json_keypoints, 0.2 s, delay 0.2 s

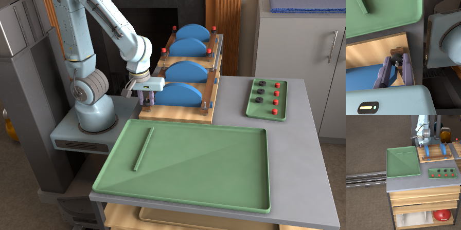R 304 -90 59, 0 0 -100, -100 -2 0, 25. Base. Camera 638 -971 654, -21 79 -58, 98 21 -6
{"arm": {"points": [303.4, -90.2, 179.1, 326.3, -90.0, 59.2, 281.5, -91.0, 59.0]}, "base": [0.0, 0.0, 0.000]}

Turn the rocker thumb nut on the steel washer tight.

{"arm": {"points": [307.6, -81.4, 179.0, 315.2, -88.4, 59.1, 300.4, -75.0, 59.0]}}
